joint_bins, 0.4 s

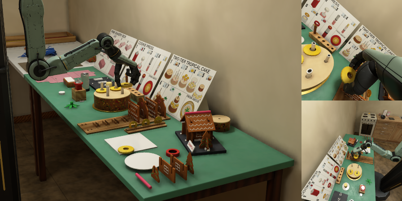R joints -7 -6 121 6 -78 -10, 508 94 173, 0 -1 -100, 95 30 0, 60, tips 19 15 148, 31 95 150, 9 95 150, -13 51 68. Torso joints 791. Base. Camera 53 -2196 855, 23 92 -32, 97 -25 0

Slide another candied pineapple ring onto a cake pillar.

70 141 119 81 123 199 100 128 128 128 128 128 128 128 128 128 128 128 128 128 128 128 128
